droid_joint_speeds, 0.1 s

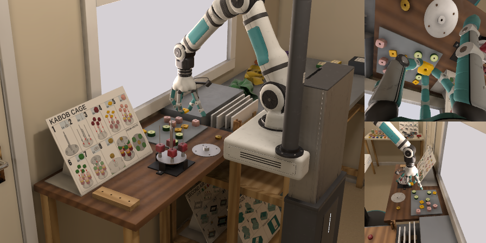R joints 14 23 112 0 45 -74, 535 -119 1021, 0 0 -100, 50 87 0, 29, tips 0 -22 147, 103 -34 137, 13 18 147, -14 19 146, -105 -34 136. Torso joints 754. Base. Camera -640 1687 1918, 50 -76 -41, -84 -55 0

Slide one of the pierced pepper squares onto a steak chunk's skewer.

[-0.44, -0.37, 0.27, -0.04, 0.07, 0.63, 0.91, 0.000, 0.000, 0.000, 0.000, 0.000, 0.000, 0.000, 0.000, 0.000, 0.000, 0.000, 0.000, 0.000, 0.000, 0.000, 0.000, 0.000, 0.000, 0.00]
